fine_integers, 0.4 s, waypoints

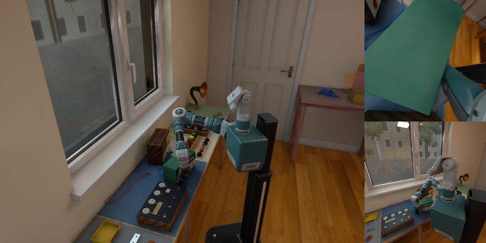R 379 -109 28, 34 23 -91, -69 -60 -41, 0, tips 17 36 105, 19 55 108, 7 45 62, -10 43 55, -22 42 51. Base. Camera 613 1136 1084, -17 -88 -45, -98 20 -1
37896,-10859,2822,-25140,11531,-3103,0,1682,3638,10535,1862,5540,10800,679,4533,6210,-1033,4350,5538,-2248,4207,5086,0,0,0

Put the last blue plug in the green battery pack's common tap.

38033,-10878,2777,-25121,11544,-3102,0,2124,5332,9539,2313,3825,9597,677,4535,6202,-1069,4291,5594,-2141,4200,5039,21,-14,-1
